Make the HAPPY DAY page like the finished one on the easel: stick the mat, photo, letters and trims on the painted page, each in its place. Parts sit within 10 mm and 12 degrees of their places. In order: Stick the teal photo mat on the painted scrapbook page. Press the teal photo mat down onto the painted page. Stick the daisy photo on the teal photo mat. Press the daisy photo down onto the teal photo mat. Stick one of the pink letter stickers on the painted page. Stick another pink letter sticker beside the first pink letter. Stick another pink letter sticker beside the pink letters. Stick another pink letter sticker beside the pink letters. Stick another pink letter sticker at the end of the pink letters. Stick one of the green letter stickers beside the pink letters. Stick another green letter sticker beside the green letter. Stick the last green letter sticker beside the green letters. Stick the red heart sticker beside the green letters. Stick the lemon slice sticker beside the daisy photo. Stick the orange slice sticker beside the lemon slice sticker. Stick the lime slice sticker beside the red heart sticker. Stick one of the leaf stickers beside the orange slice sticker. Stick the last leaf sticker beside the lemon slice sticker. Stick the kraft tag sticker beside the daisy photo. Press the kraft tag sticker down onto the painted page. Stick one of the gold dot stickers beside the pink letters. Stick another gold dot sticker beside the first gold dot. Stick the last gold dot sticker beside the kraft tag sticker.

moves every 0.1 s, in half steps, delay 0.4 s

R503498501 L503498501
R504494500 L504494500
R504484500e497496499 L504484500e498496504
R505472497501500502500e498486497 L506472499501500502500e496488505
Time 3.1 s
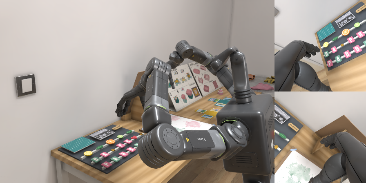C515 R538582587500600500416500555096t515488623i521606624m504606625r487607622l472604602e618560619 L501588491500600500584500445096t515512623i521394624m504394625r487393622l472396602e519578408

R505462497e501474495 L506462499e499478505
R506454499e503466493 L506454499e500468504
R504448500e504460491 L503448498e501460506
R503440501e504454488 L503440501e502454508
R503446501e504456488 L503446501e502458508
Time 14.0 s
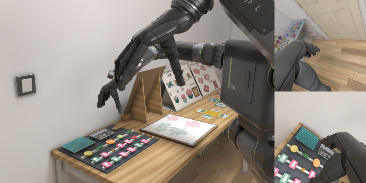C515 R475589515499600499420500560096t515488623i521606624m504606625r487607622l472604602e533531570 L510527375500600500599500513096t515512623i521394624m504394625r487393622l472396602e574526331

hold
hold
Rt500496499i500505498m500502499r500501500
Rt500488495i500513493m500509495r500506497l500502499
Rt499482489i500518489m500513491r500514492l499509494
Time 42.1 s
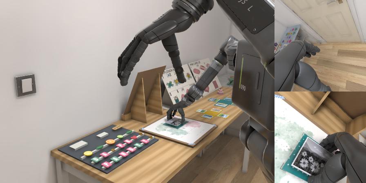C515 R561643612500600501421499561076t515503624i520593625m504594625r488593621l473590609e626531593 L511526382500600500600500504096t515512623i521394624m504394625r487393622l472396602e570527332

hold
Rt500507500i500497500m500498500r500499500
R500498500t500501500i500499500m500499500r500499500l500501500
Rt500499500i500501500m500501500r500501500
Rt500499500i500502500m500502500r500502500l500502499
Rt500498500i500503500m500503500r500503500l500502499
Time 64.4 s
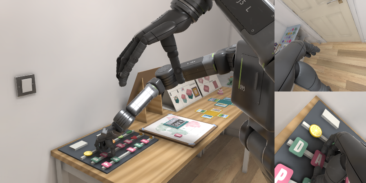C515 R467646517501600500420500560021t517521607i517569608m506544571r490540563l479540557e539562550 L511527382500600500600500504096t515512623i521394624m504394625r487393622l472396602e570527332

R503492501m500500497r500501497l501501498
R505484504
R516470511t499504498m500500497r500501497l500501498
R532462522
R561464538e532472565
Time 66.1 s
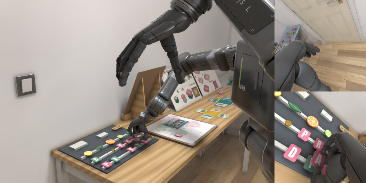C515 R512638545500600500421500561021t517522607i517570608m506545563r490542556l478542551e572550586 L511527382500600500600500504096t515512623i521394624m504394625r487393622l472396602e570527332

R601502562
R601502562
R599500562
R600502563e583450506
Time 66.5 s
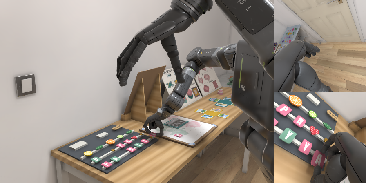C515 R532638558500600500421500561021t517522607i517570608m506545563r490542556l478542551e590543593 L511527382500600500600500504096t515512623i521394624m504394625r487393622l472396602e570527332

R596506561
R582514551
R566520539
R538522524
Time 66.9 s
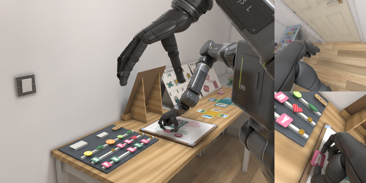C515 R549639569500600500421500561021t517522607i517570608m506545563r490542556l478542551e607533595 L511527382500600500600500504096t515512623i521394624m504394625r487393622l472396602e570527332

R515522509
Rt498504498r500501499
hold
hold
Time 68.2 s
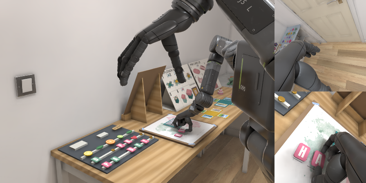C515 R565644579500600500421500561021t516522607i517570608m506545563r490543556l478542551e613530595 L511526382500600500600500504096t515512623i521394624m504394625r487393622l472396602e570527332

R495524496500508500500
R497512499
R500504500
hold
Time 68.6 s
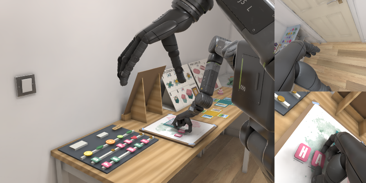C515 R565646578500600500423500563021t516522607i517570608m506545563r490543556l478542551e610532595 L511526382500600500600500504096t515512623i521394624m504394625r487393622l472396602e570527332

hold
hold
R500502500t500502499i501496499
R500498500t500500501i500499500
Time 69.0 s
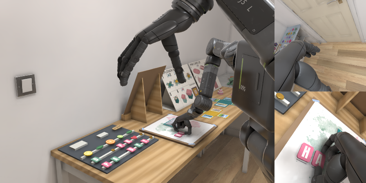C515 R564648578500600500424500565021t515522607i517570608m506545563r490543556l478542551e608533595 L511527382500600500600500504096t515512623i521394624m504394625r487393622l472396602e570527332

R500490500t500499500i500501500
R502482496499500498500t500498500i500502500
R521482480493500493500t499497500i499503500
R539490467489500486500t499493502i499508500m500499505r500498504l501498503
R533504473490500487500t500496500m500500506r500499504l500499503
R515516486m500500506r500498507l500499504
Rt501500499m500500506l500499502
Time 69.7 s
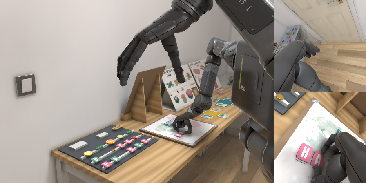C515 R566645577502600498424502565023t515520607i517572608m506545563r490543556l478542551e611531595 L511526382500600500600500504096t515512623i521394624m504394625r487393622l472396602e570527332

R499508498m500499505r500500504l501497504
Rr500500502l501498503
R500504496m500500502r500500502l501499503
R500492496i499502502r500500502
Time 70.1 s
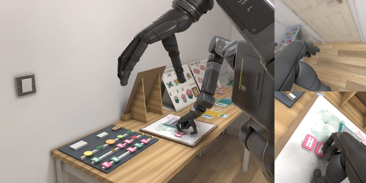C515 R570647573507600494424509564030t515516607i516577606m506544569r490541561l478541555e611531595 L511526382500600500600500504096t515512623i521394624m504394625r487393622l472396602e570527332

R494478494r500500502
R477466481500500500500i500502502l500500501
R456460466i500499500
R434468446501498502500i500499499
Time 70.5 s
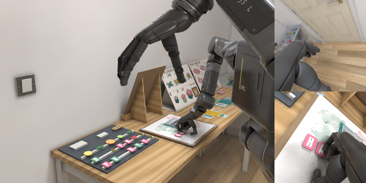C515 R570647573506600494424509565030t516516607i516578606m506543574r490540565l479539558e611531595 L511526382500600500600500504096t515512623i521394624m504394625r487393622l472396602e570527332

R418480435
R410490429501498502500
R407492428
R408494430503498501500e401552483
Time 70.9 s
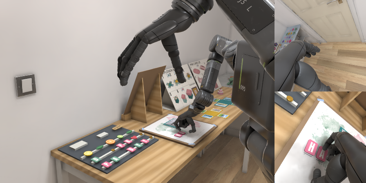C515 R565641569506600494424509565031t516516607i516579608m506544574r490541566l479539559e611531595 L511526382500600500600500505096t515512623i521394624m504394625r487393622l472396602e570527332

R407496428
R409496427502498503500
R410498426
R410498429502500503500
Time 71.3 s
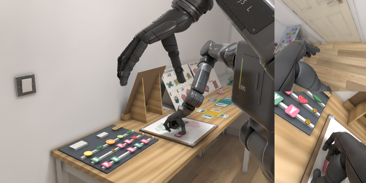C515 R548639555506600495423508564030t516516607i516578607m506544574r490541566l479539559e595542594 L511527382500600500600500504096t515512623i521394624m504394625r487393622l472396602e570527332

R410498429
R411500428501498502500e409528443
R410498426501498502500e413526438
R410498429502498503500e418520435
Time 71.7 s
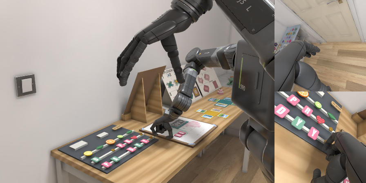C515 R530638541504600496423506563030t516516607i516578607m506544574r490541566l479539559e575550587 L511527382500600500600500504096t515512623i521394624m504394625r487393622l472396602e570527332

R411500430e426520433
R410498429502498503500e429514429
R412500429
R412500429
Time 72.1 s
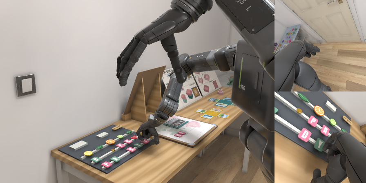C515 R512639527504600497422505562030t516516607i516578607m506544574r490541566l479539559e558555576 L511527382500600500600500504096t515512623i521394624m504394625r487393622l472396602e570527332

R412502429501498502500
R416504432502498503500
R417506433e456510412
R433512447
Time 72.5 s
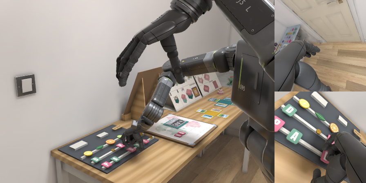C515 R494639513502600498421503562030t516516607i516578607m506544574r490541566l479539559e545558560 L511527382500600500600500504096t515512623i521394624m504394625r487393622l472396602e570527332

R450518460
R476520480
R491516494499498503500
R499508503
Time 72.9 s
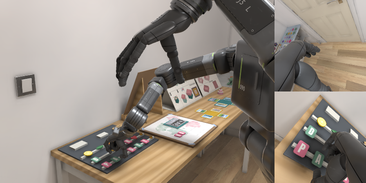C515 R475641498502600499421502561030t516516607i516578607m506544574r490541566l479539559e536561544 L511527382500600500600500504096t515512623i521394624m504394625r487393622l472396602e570527332

R502502503
hold
hold
hold
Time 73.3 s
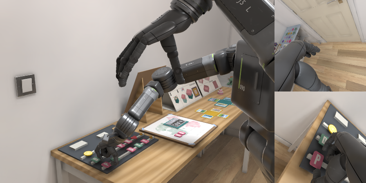C515 R472644495501600500421501561030t516516607i516578607m506544574r490541566l479539559e535563539 L511527382500600500600500504096t515512623i521394624m504394625r487393622l472396602e570527332

hold
hold
R505498504
hold
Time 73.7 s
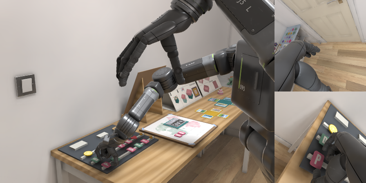C515 R472644495501600499420501560030t516516607i516578607m506544574r490541566l479539559e535564539 L511527382500600500600500504096t515512623i521394624m504394625r487393622l472396602e570527332

hold
hold
R499506503t500502499i500497500
R498512504t501504499i501495500
R499512503
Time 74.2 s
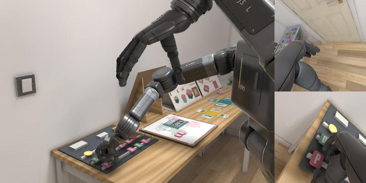C515 R472644496501600499420501560030t516516607i516578607m506544574r490541566l479539559e535564539 L511527382500600500600500504096t515512623i521394624m504394625r487393622l472396602e570527332

Rt501505500i501495500
Rt500504500i500495500
Ri500495500
Rt499497500i500495500
Rt499498500i500499500
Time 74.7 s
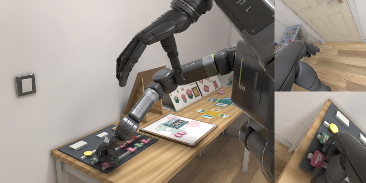C515 R471646496501600499420501560025t517519606i517574607m506544574r490541566l479539559e536565539 L511527382500600500600500504096t515512623i521394624m504394625r487393622l472396602e570527332

R501498502t500502499i501497499m500500498r500500498l500501499
Rm500500497r500500497l501500497
Rt501504499i501496499m500500497l501500497
Rt501504499i501495499m500500497r500500497l501501497
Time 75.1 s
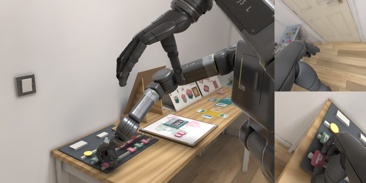C515 R471646496501600500420501561021t516520607i517569608m506544574r490541566l479539559e536565539 L511527382500600500600500504096t515512623i521394624m504394625r487393622l472396602e570527332

Rt500505499i500493498m500500497r500500497l501501497
Rt500505498m500500497
Ri501493497m500500497r500500497l500500498
R501498502
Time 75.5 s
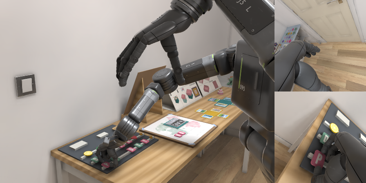C515 R472646496501600499420501560021t516521607i517570608m506544571r490540563l479539557e536565539 L511527382500600500600500504096t515512623i521394624m504394625r487393622l472396602e570527332

R501492502t501505498m500500497r500501497l500500498
R503482505
R516470514i501493498m500500497r500501498l500501498
R532462530
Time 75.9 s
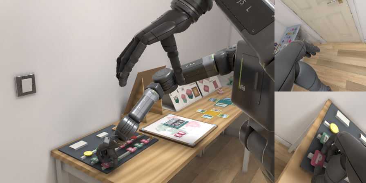C515 R472646496501600499420501560020t516521607i517570608m506544568r490540560l479540554e536565539 L511527382500600500600500504096t515512623i521394624m504394625r487393622l472396602e570527332

R557466552m500501498r500501498e520470572
R577476573
R590488583
R594492585
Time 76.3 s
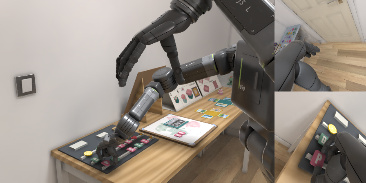C515 R473643497501600499420501560020t517521607i517569608m506544564r490541558l479540552e536562544 L510527382500600500600500504096t515512623i521394624m504394625r487393622l472396602e570527332

R594496585
R594498585e569480582
R593498584e573474577
R593496584e579474571
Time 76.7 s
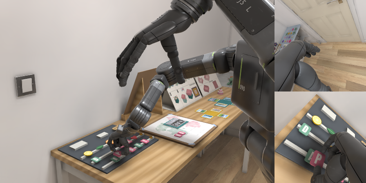C515 R488638511500600499420500560021t517522607i517570608m506545563r490542556l478541551e545558562 L511527382500600500600500504096t515512623i521394624m504394625r487393622l472396602e570527332

R594498585e587472569
R595500583
R592498582
R592498582
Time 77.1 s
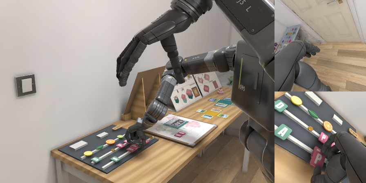C515 R506638527500600499420501560021t517522607i517570608m506545563r490542556l478541551e560553578 L511527382500600500600500504096t515512623i521394624m504394625r487393622l472396602e570527332

R593500584
R593500584
R593500584
R592500582
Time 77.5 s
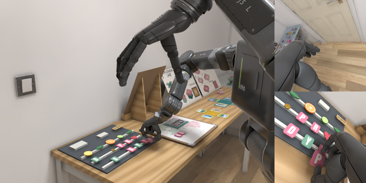C515 R524638544500600499420501561021t517522607i517570608m506545563r490542556l478541551e579547589 L511527382500600500600500504096t515512623i521394624m504394625r487393622l472396602e570527332

R592502582
R592502582
R593504584t499505498i501493497r499501500l500501500e587446496
R589506581
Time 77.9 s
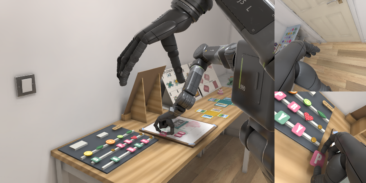C515 R542638560500600499420501560021t517522607i517570608m506545563r490542556l478541551e600538595 L511527382500600500600500504096t515512623i521394624m504394625r487393622l472396602e570527332

R578512570500502500500
R560518552
R533522531
R513520513
